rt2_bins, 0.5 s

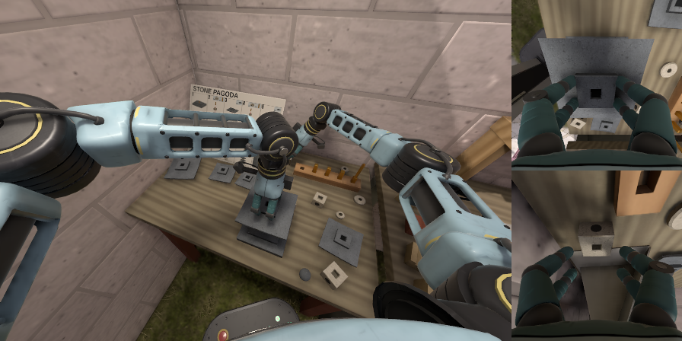R 657 -295 768, 30 37 -88, -77 64 1, 62, tips 19 -39 131, 19 39 131, -19 39 131, -19 -39 131. L 367 -112 850, -1 0 -100, 82 -57 0, 49, tips 19 32 131, 19 -34 131, -19 -34 131, -19 32 131. Base. Camera 132 -21 1253, 66 -16 -74, -23 -97 0

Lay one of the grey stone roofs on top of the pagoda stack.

0 128 128 128 128 128 128 114 128 128 128 128 128 128 128 128 128 128 128 128 128 127 98 128 128 128 176 128 128 128 128 128 128 128 128 128 128 128 128 128 128 128
